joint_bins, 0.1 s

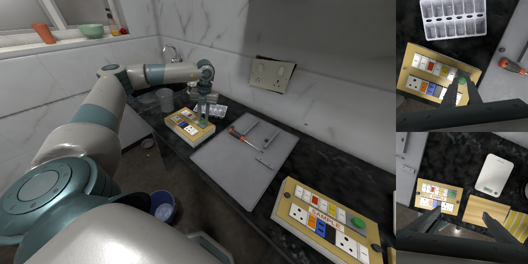R joints 107 70 -80 123 -70 108 -123, 440 -383 1090, 0 0 -100, 0 -100 0, 128. L joints 90 53 -88 102 -90 92 -113, 603 327 928, 0 0 -100, 30 -95 0, 25. Torso joints 664. Base. Camera 123 44 1391, 59 39 -71, 55 -84 0

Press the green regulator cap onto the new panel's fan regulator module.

128 128 128 128 128 128 128 255 127 128 128 128 127 127 128 1 128 128 128 128
